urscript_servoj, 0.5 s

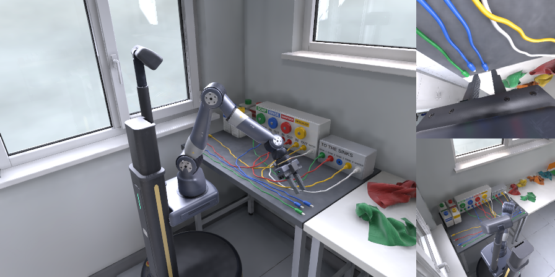R joints 52 28 97 -51 30 77, 316 -464 59, 2 -66 -75, 100 3 1, 28. Torso joints 369. Base. Camera -581 -1111 812, 51 75 -42, 81 -59 -6
servoj([0.8995, 0.4834, 1.6868, -0.8971, 0.5282, 1.3413])
rq_move(189)
set_torso([0.369])
set_base([0.000, 0.000, 0.0000])

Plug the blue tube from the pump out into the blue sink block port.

servoj([0.9517, 0.6178, 1.6072, -0.9647, 0.4617, 1.3833])
